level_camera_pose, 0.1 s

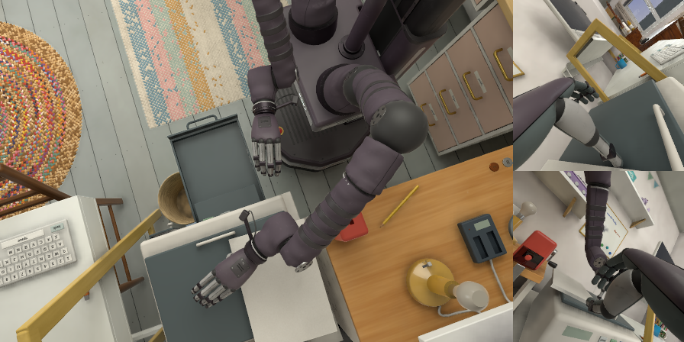R 46 920 154, 6 55 -83, 4 -84 -55, 26, tips 15 21 140, 21 63 141, 4 62 140, -12 63 136, -27 66 121. L -115 948 -138, -44 83 -36, 64 56 52, 114, tips 16 25 137, 21 -109 141, 4 -109 140, -13 -110 136, -28 -111 118. Camera 1201, 0 99 16, 100 0 0
R512730289506555417504416445026t500500500i500500500m500500500r500500500l500500500 L471737216456583464564556552114t500500500i500500500m500500500r500500500l500500500

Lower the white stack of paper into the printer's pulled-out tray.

R511730289506555417504416445026 L473732216456583465564556552114t499502499
